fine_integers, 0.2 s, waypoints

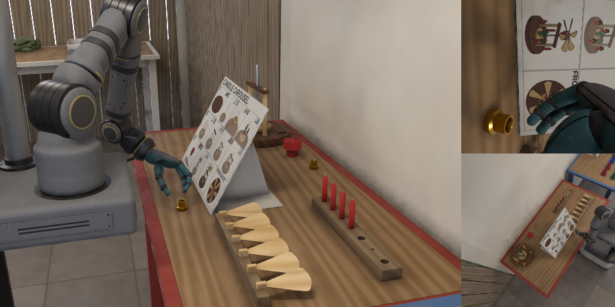R 293 193 59, 16 -63 -76, 97 25 0, 33, tips 13 17 104, 20 62 106, 5 62 105. Base. Camera 133 -1041 594, 22 91 -34, 97 -25 -2
29280,19309,5868,15445,19961,-5683,3293,1274,1654,10446,1986,6184,10571,501,6230,10528,0,0,0

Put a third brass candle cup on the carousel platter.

30029,19437,4640,15445,19962,-5684,2766,1274,1954,10446,1986,5884,10571,501,5980,10528,-1,-22,1
